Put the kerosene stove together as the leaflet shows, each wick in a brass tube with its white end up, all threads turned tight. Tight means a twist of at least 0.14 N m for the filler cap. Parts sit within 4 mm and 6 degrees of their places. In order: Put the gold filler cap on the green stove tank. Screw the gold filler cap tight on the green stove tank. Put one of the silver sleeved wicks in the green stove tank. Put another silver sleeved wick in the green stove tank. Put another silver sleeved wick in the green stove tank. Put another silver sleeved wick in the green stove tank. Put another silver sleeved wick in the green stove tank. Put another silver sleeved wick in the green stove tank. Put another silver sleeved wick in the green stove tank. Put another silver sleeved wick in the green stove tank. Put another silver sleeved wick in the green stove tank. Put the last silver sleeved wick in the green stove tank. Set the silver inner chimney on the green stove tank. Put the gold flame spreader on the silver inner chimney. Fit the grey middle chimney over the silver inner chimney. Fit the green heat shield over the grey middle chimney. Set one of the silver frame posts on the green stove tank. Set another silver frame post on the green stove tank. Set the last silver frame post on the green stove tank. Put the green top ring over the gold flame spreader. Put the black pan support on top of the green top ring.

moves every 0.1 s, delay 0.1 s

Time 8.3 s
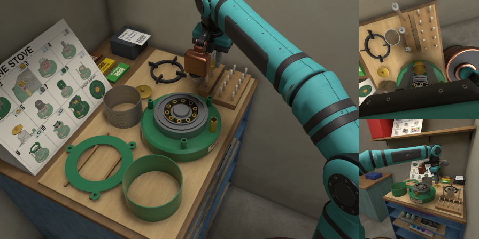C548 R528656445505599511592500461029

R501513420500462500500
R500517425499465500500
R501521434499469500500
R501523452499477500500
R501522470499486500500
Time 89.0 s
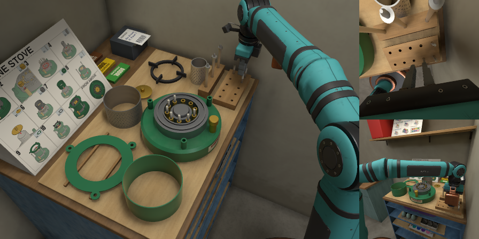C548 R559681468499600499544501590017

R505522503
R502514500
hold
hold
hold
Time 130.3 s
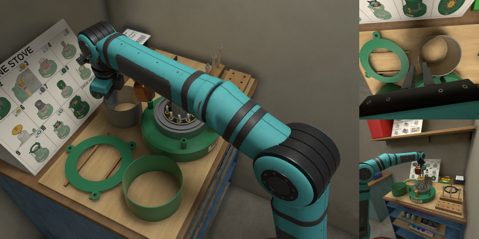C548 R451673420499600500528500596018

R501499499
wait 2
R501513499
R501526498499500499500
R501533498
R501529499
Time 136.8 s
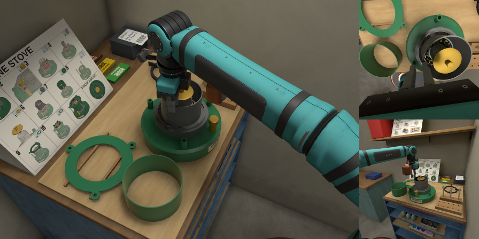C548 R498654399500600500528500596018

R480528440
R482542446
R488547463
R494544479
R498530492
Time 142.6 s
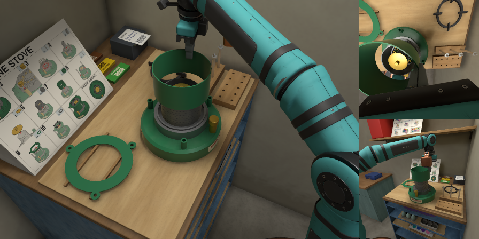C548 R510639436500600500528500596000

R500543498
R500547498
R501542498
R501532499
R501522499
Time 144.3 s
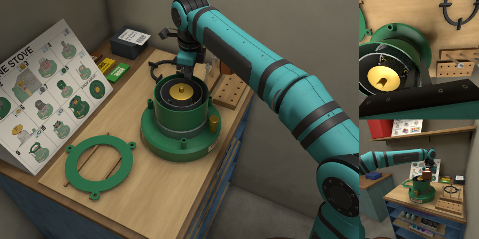C548 R510662436500600500528500596010

R501485499
R501478499
R500476499
R500480499
hold
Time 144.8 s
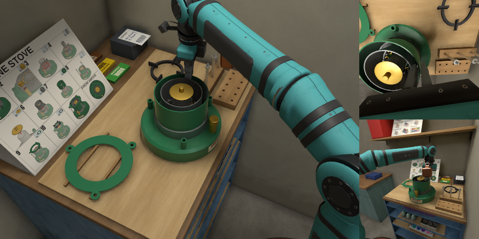C548 R510656436500600500528500596010

hold
R501498498
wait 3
R502494501500500500522
R505489505
R513489516
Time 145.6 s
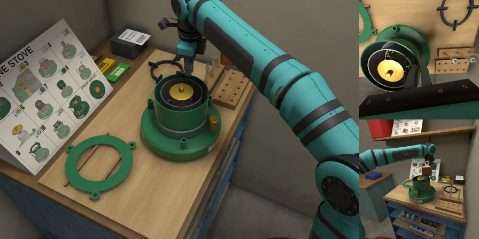C548 R510654436500600500528500596010

R521493529
R530501543
R535508551
R535518550
R532526545
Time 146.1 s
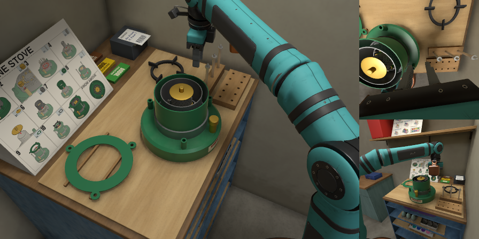C548 R519653449500600499528501596032

R523534530
R514537517
R506535506
R502528501
R501518499
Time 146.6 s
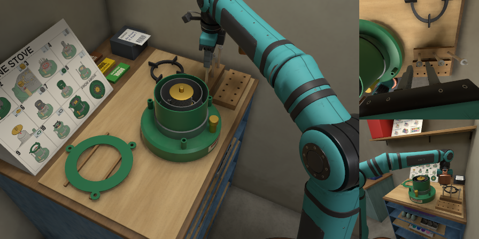C548 R527666462500600499528501596032

hold
hold
hold
hold
R500499499500500500478
hold
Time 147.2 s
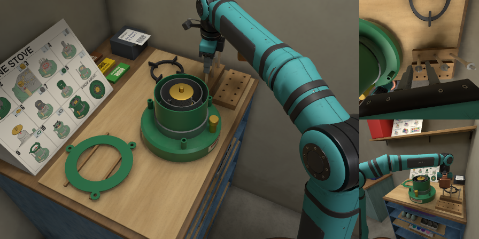C548 R527671462500600500528500596032

hold
R501498499
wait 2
R501491499
R501480499
R501465499
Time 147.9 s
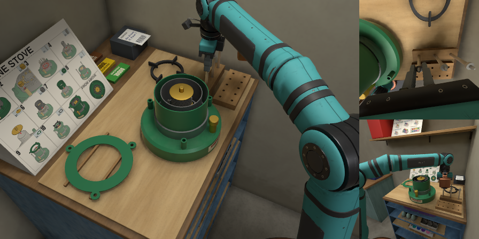C548 R527670462500600500528500596017

R501454498
R500444497
R499434495
R497429486
R494430473
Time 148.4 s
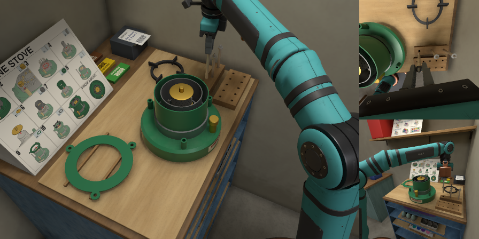C548 R527649461500600500528500596017

R490436459
R486443448
R483452441
R482459435
R481467431
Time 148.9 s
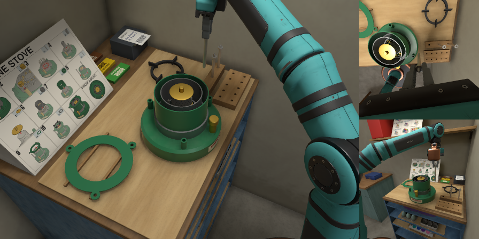C548 R521625443500600500528500596017

R481474428
R480481426
R480488425
R479498425
R480509426
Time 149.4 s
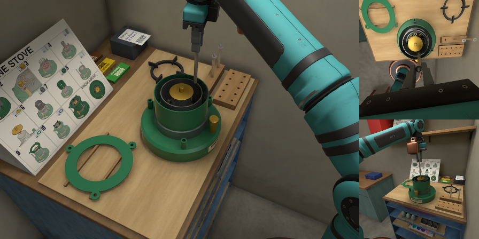C548 R513616413500600500528500596017

R482525433
R486542445
R490554462
R495561479
R498556491
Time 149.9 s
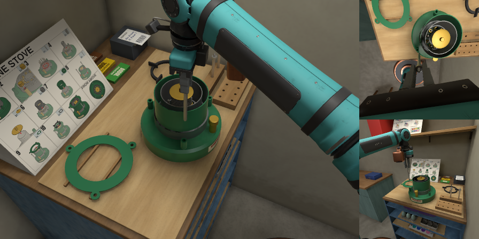C548 R507630390500600500528500596017

R500544496
R501529498
R501515499
hold
hold
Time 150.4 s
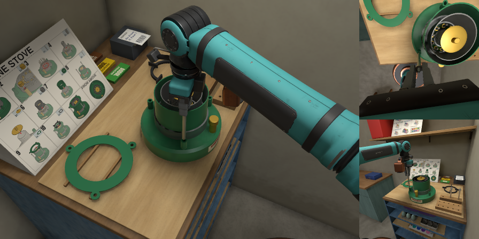C548 R506646389500600500528500596017

R501499499
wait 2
R501501498
R501504498
R501507498
R501510499
R501514499
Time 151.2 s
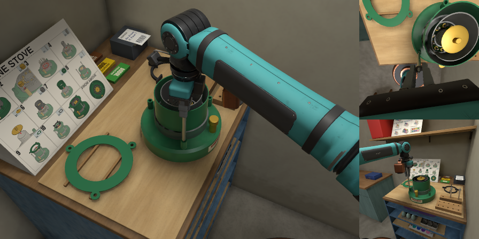C548 R506647389500600500528500596017

R501518499
R501519499
R501517499
R501510499
hold
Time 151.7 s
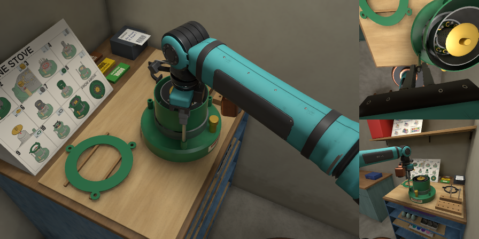C548 R506655389500600500528500596017

hold
hold
R501499499500500500515
hold
hold
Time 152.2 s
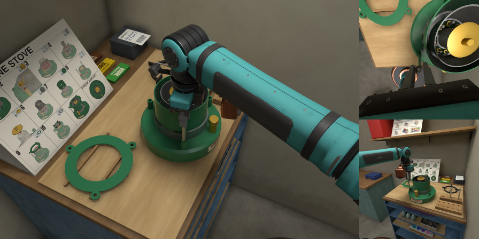C548 R506656389500600500528500596031

hold
R501492499
R500481499
R503473505
R506473517
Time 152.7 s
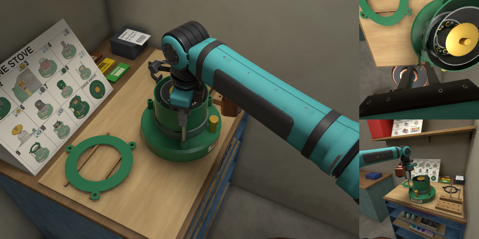C548 R506653389500600500528500596032

R512479535
R518487554
R523496568
R526502576
R527506578
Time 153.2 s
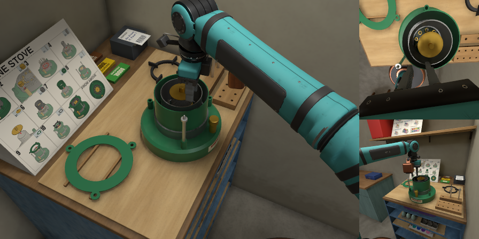C548 R512647408500600499528501596032

R528508579
R528510579
R527512578
R527515577
R526517577
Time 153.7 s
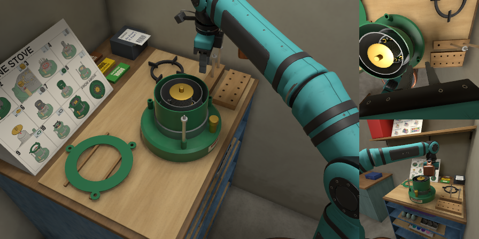C548 R523651441499600499528501596032

R526520575
R525523573
R521526561
R516529544
R510530525
